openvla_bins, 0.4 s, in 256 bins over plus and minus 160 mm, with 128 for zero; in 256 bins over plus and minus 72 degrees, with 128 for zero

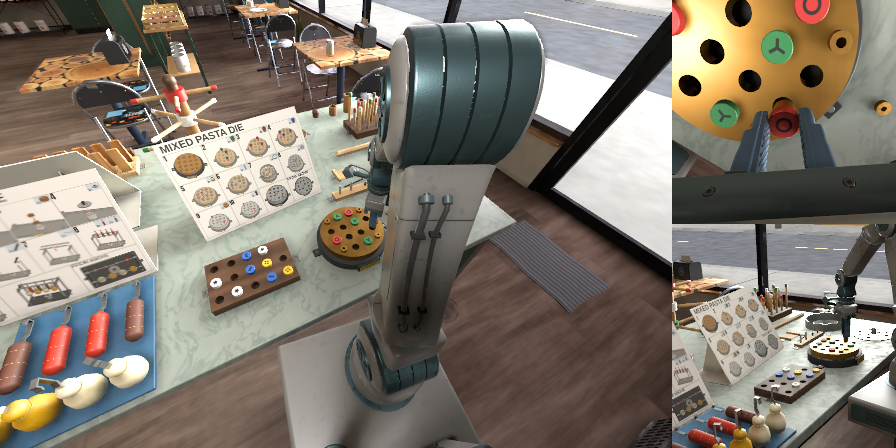R 111 -15 706, 0 64 77, 32 -72 61, 24. Camera 627, 0 -64 -77

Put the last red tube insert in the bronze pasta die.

127 130 130 128 128 128 24
